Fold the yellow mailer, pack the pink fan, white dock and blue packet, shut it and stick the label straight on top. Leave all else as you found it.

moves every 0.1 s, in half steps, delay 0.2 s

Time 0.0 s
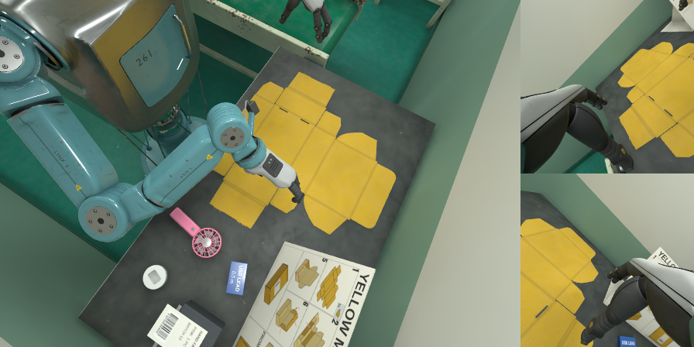C571 R517653295500600500587500451096t515488623i521606624m504606625e437633272 L534640401500600500413500549096t515512623i521394624m504394625e509640466

hold
B497505499
B490516497
B483528495
B479535495
B481532495
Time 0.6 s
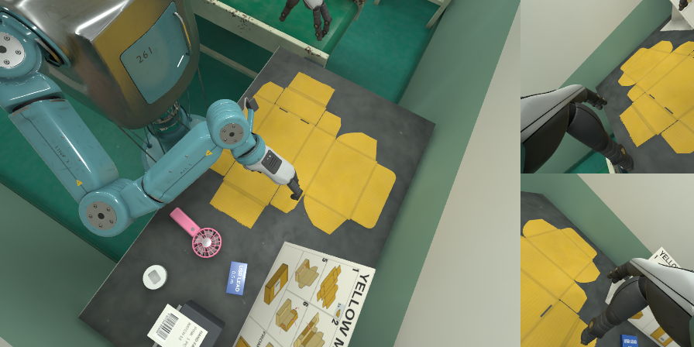C571 R515653301500600500587500451096t515488623i521606624m504606625e435633279 L534640407500600500413500549096t515512623i521394624m504394625e509640473

B487521496
hold
hold
hold
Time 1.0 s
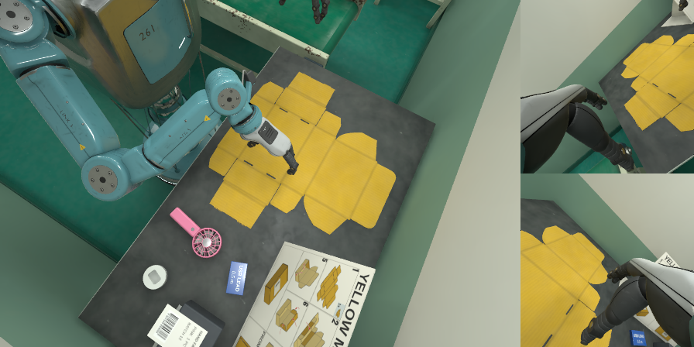C571 R514653312500600500586500450096t515488623i521606624m504606625e434633291 L533640418500600500414500550096t515512623i521394624m504394625e510640484

hold
hold
hold
hold
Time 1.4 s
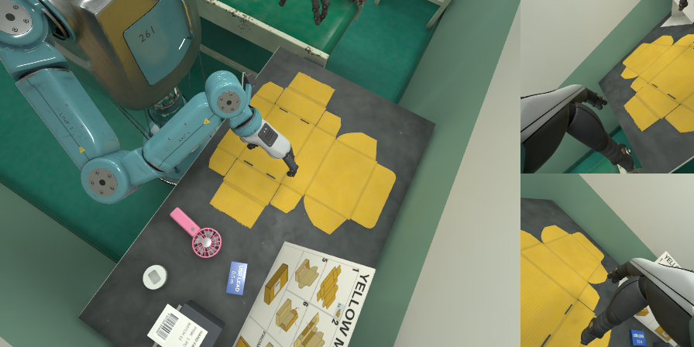C571 R514653311500600500586500450096t515488623i521606624m504606625e434633290 L534640417500600500414500550096t515512623i521394624m504394625e510640483

R505514488500486491500t500504501i500496501m500496500 L518520479493512495500t500496501i500504501m500504500e487496523
R508526477500474484500t500510501i500490501m500490500 L537538455486526491500t500490501i500510501m500510500e478504530
R508532468500470482500t500510501i500488501m500488500 L543546445484532491500t500490501i500512501m500512500
R510532468499468480500t500512500i500488500m500488500 L545546444483532489500t500488500i500512500m500512500
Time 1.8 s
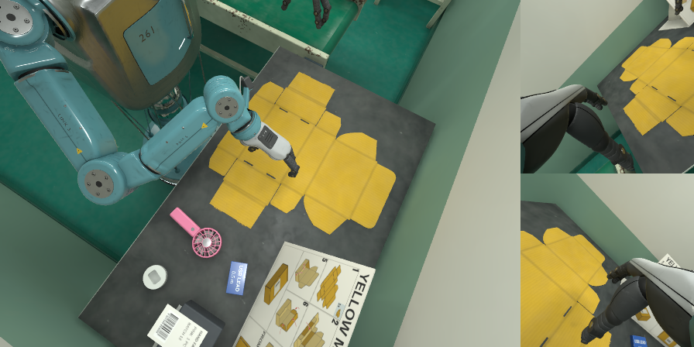C571 R515656309506600500591495458093t515493624i521600625m504602625e429634288 L537644413503600495418505558093t515507624i521400625m504398625e508641486

R509532470499468480500t500512500i500489500m500488500 L546548446482532487500t500488500i500511500m500512500
R509532470500468479500t500512500i500489500m500488500 L546548446482532487500t500488500i500511500m500512500
R511532469500468479500t500513500i500489500m500488500 L546548446483532489500t500487500i500511500m500512500
R511532469500468479500t500511500i500489500m500488500 L545548444483532489500t500489500i500511500m500512500
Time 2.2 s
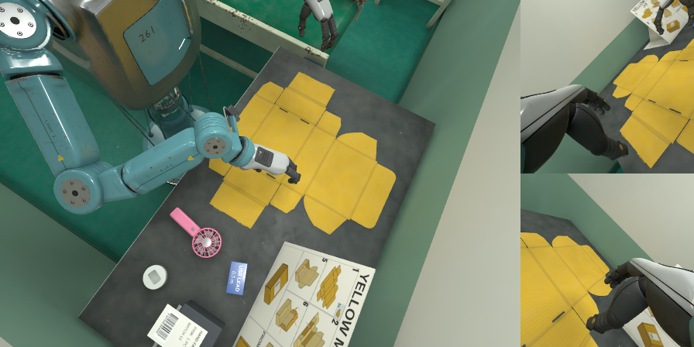C571 R518662302519598502596482481063t515507624i521585626m504586625e417637285 L547653400508598482435519574063t515493624i521415626m504414625e503646485

R510532472500470479500t500504500i500498500m500499500 L548548445481530490500t500496500i500502500m500501500
R509532470500470479500t501514498i500491499m500495499 L548548445481530490500t501486498i500509499m500505499
R509532470499468480500t500501500i500498500m500497500 L548548445482532487500t500499500i500502500m500503500
R512530467499468480500t500505499i500494499 L547548443482532487500t500495499i500506499
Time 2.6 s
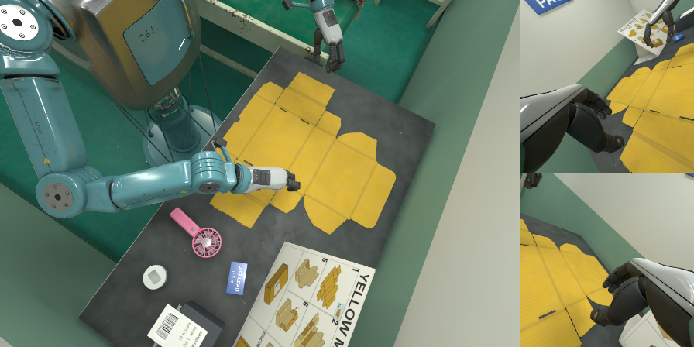C571 R520669296532594508595468503043t515519624i521576626m504578625e411637283 L557664388509594468455532583043t516481624i521424625m504422625e503650479

R512530467499470480500t499497500i500502500 L546546446483530489500t499503500i500498500
R513530468499470480500t500498500 L545546449484530491500t499502500
R513530468499470480500 L547546448484530488500
R510530472499470480500 L545546449484530488500
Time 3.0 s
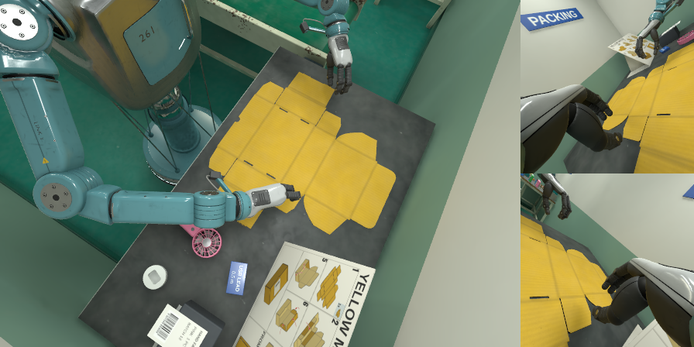C571 R523675289542589516586455523038t515520624i521574625m504574625e412638284 L567673376507589455478545586038t515480624i521426625m504426625e508651466

R507520483500478487500 L528530467489520492500
L510512488
R501498502499498498500
L501500502
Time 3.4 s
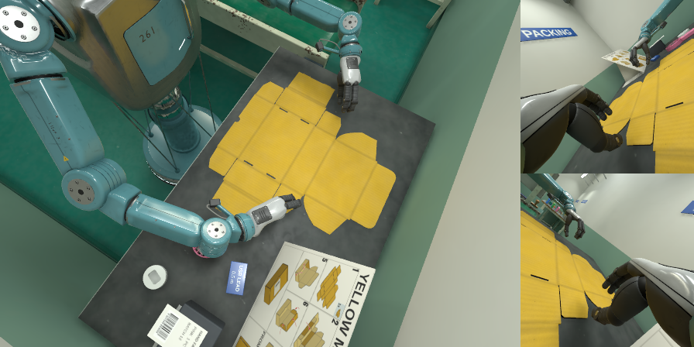C571 R525680286548585523577447536040t515519624i521575625m504574625e419642289 L573679369504585447493553584040t515481624i521425625m504426625e512649452

hold
hold
hold
R504522503 L500520496
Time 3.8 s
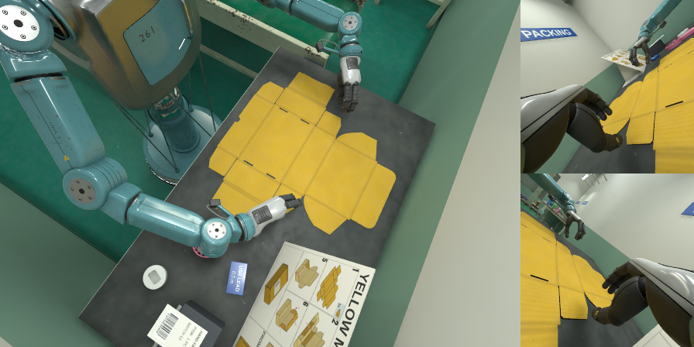C571 R525679286548585523577447536040t515519624i521575625m504574625e419642289 L573679369504585447493553584040t515481624i521425625m504426625e512649452

R507542505 L499542489
R508548507 L499546489
R505538504 L499538494
R501522502 L499522498
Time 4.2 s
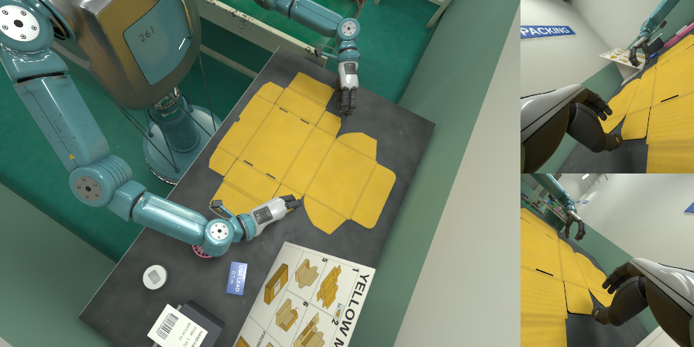C571 R526686287548585523577447536040t515519624i521575625m504574625e422644292 L573686367504585447492553584040t515481624i521425625m504426625e511650449

hold
Rt500499501
Lt501501501
R501502502 L499504498
R506502511 L494502489
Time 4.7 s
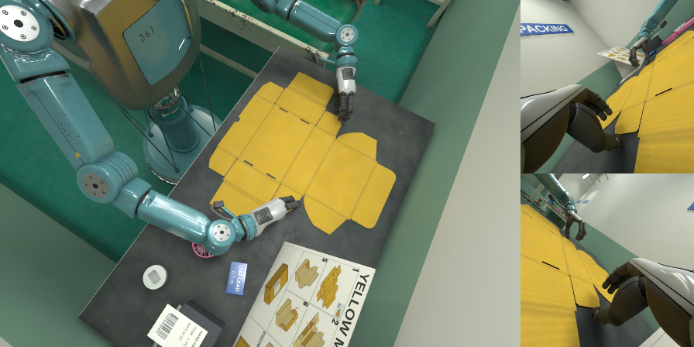C571 R526689287548585523577447536039t515520624i521575625m504574625e424645293 L573689367504585447493553584039t515480624i521425625m504426625e511650447

R511502517t499498500e500498500 L490500481
R510500515 L491500482t501502500
L495500491
R503496505t501499500 L498496496
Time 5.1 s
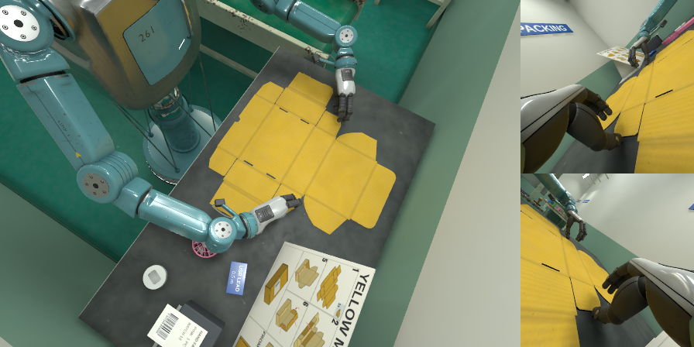C571 R527689289548585522577447536039t514520624i521575625m504574625e424644293 L571688365504585447493553585039t515480625i521425625m504426625e511651447

R503492505 L498492496
R502486504 L498486496
R502480504t502502500 L498480496
R504476507 L497476495t502497500
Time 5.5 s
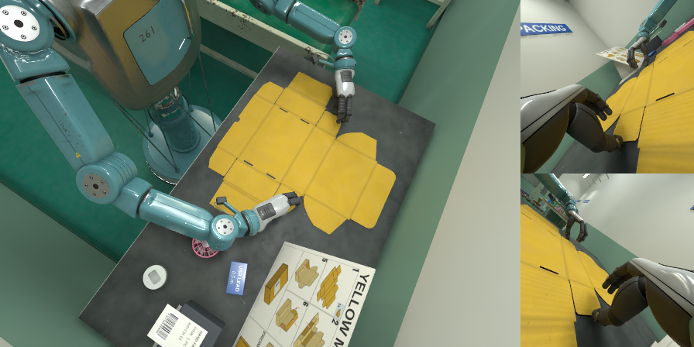C571 R528687290548585522577447536043t513516624i521575625m504574625e423644293 L571687364504585447493553585043t514483624i521425625m504426625e511651447

R506474511t503504500 L494474489t503496500
R508468514 L492468484
R511462521t504506500 L487464480t504494500
R516460530t505508500 L482460471t504492500
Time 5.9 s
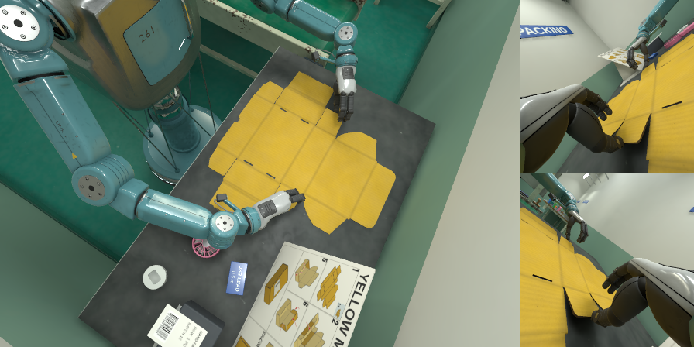C571 R529682291548585522577447536044t513515625i521575625m504574625e422643291 L570682363505585448493552585045t513485625i521425625m504426625e511650448

R522464538 L478464462t505491499
R527476547502500499500t506510499 L473476453t506490499
R531490554t507510499 L471492445498500501500t506490499
R537514560t506508499e525504516 L467514438t505493500
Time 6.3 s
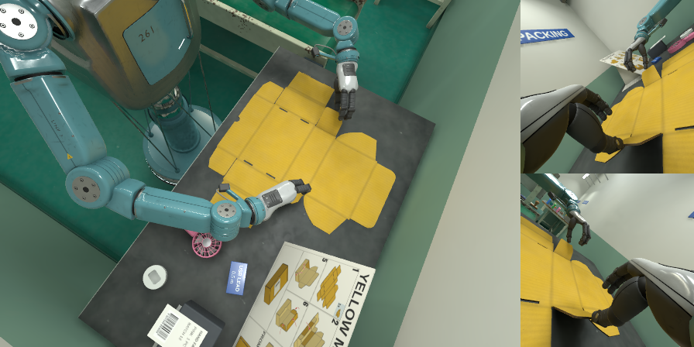C571 R532673296548585522577448536043t513516625i521575625m504574625e423640289 L567673357505585448493552585043t513484624i521425625m504426625e512650448

R539530561t503501500 L466532436
R533544553t499494502 L470544444t499506502
R526552545t497490502 L476552454t496511502
R520556533t495486503 L482556466t494514503
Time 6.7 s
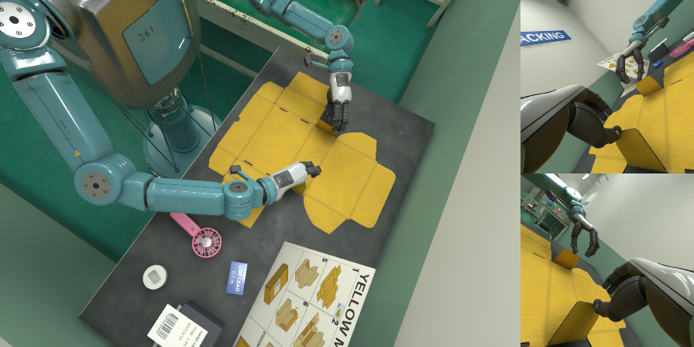C571 R539674309548585523577447536027t521532622i521575625m504574625e429641293 L560674345504585447493553584027t521468622i521425625m504426625e509651441

R516548526t495488502 L486550474t495512501
R508534516t496491501 L490534485t496508500
R504518507 L494518494t497506500
R496486493t498496500 L504488507
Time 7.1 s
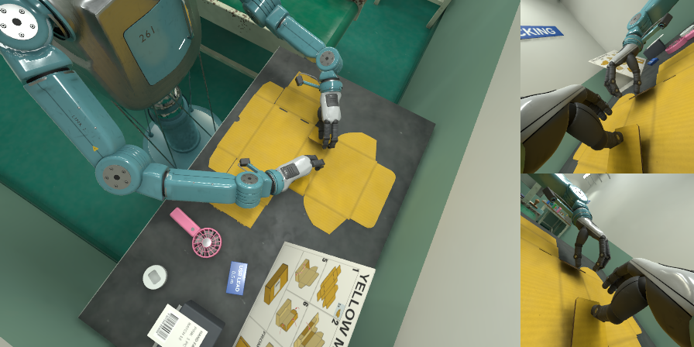C571 R543685316548585523577447536040t516520625i521575625m504574625e433646300 L556685338504585447493553585040t516481625i521425625m504426625e506653435

R488462477 L513460520
R479442461 L524442537
R470440452t499500500 L526440549t500499500
R459450449t501503499e459472454 L523448560t501497500
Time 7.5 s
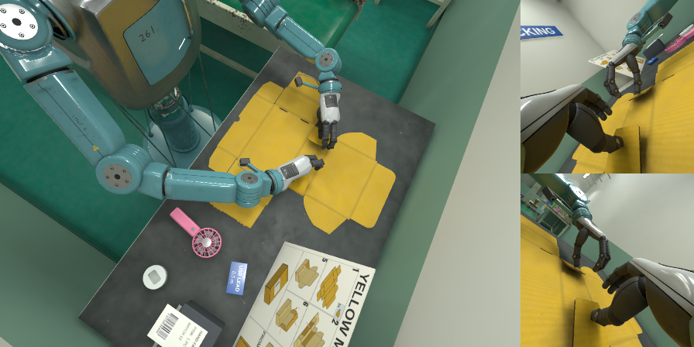C571 R541680313548585522577447536044t514515625i521575625m504574625e430643295 L557680341505585447493553585044t514485625i521425625m504426625e508652439

R448464453t501504499 L513464568t501496500
R430486476 L485490574
R413510503 L456510575
R403522518 L436522575
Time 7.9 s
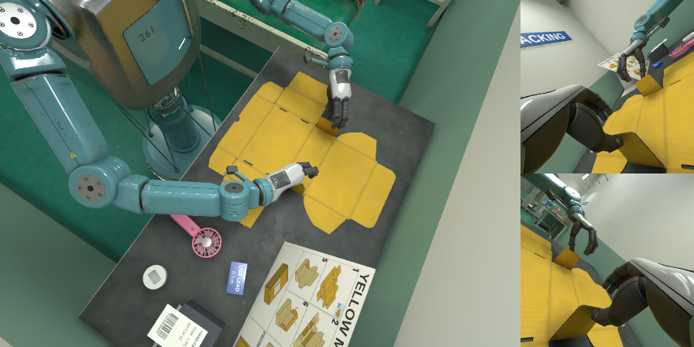C571 R532671303548585522577447536041t515518624i521575625m504574625e418639287 L561671354505585447493553585041t514482625i521425625m504426625e509652452

R398526521 L430524576e452520596
R397528523 L428528577
R398528525 L429528579
R397526523e407480495 L428528577
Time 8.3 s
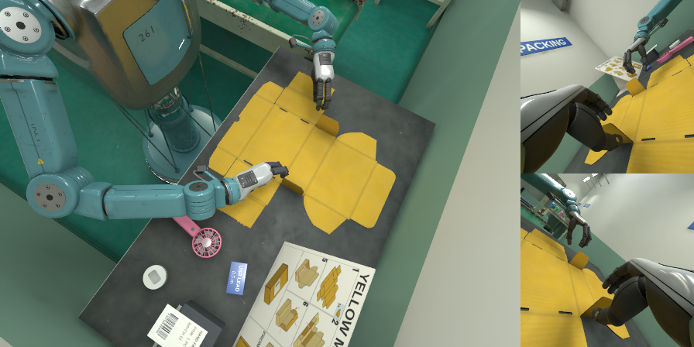C571 R510675306548585522577447536041t515519624i521575625m504574625e396639283 L548675371505585447493553585040t514481625i521425625m504426625e498657472

R397528523e409474499 L428528577
R397528523 L428528577
R405526521 L434526572
R441516513 L458516545
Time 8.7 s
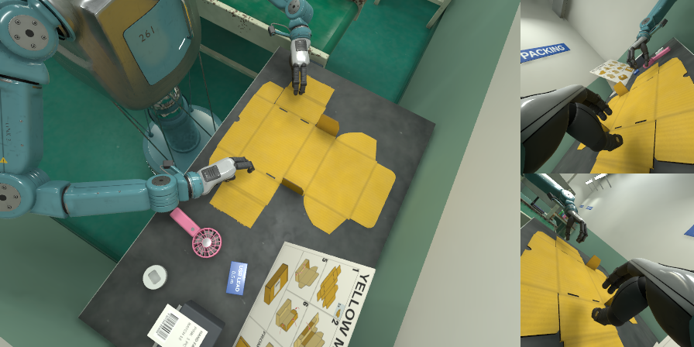C571 R488681312548585522577447536041t515519624i521575625m504574625e377635283 L532681387505585447493553584040t514481625i521425625m504426625e484656490

R479508507
hold
hold
R500516504 L496518497
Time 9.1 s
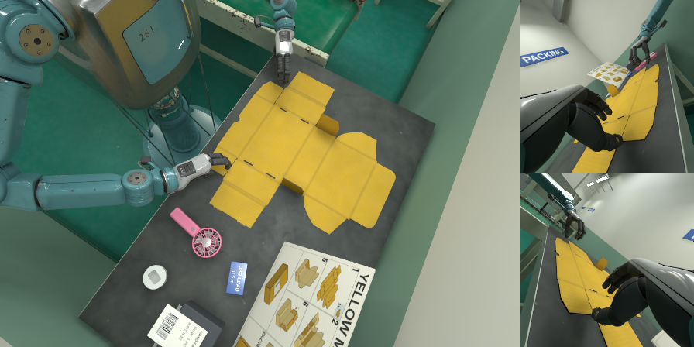C571 R478684314548585522577447536041t515519624i521575625m504574625e370634285 L525684395505585447493553584040t515481625i521425625m504426625e479654496

R502532508 L494532494
R508528514 L491528487
R511512517 L488512482
R508502511 L491502487
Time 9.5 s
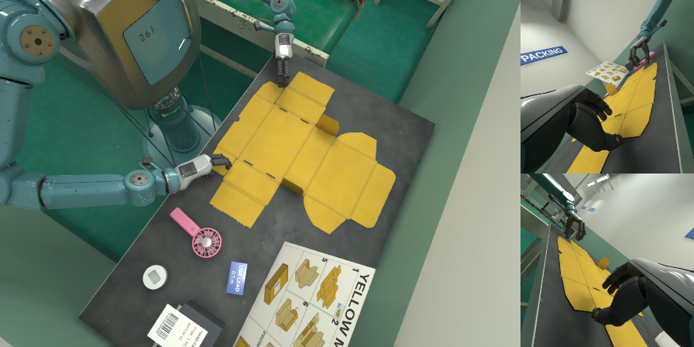C571 R478688315548585523577447536041t515519624i521575625m504574625e371638287 L524688394505585447493553584040t515481625i521425625m504426625e477656494

R504500507 Lt501500500
R502496504t501501501 L498496496
R502490504 L498492496
R502484504 L498486496t503499500
